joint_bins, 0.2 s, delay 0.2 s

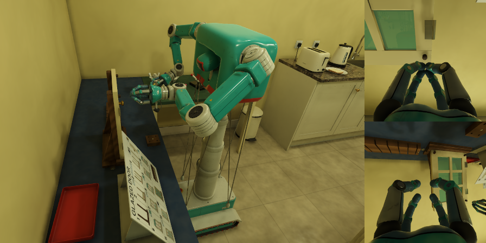R joints 35 80 -102 134 -53 -57 77, 330 -301 989, 85 29 -44, 10 73 67, 30, tips 0 -22 123, 22 0 123, 0 22 123, -22 0 123. L joints 52 30 -80 116 -35 -94 47, 498 82 1142, 100 -2 -1, 0 71 -71, 5, tips 0 10 123, 8 0 123, 0 -9 123, -8 0 123. Torso joints 611. Base. Camera 571 967 1585, -28 -79 -55, -95 29 7

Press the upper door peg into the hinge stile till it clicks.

128 128 128 128 128 128 128 62 128 128 128 128 128 128 128 128 128 128 128 128 128 128 128 128 128 128 128 67 128 127 128 128 128 128 128 128 128 128 128 128 128 128 128 128
